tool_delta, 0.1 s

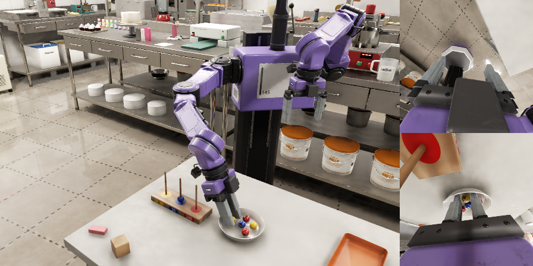R 90 573 683, 34 91 -25, 59 0 81, 25. L 324 385 942, 0 100 0, -99 0 -14, 94. Camera 595, 0 43 90, 100 -1 0

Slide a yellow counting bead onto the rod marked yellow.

R500500500500500500488 L500500500
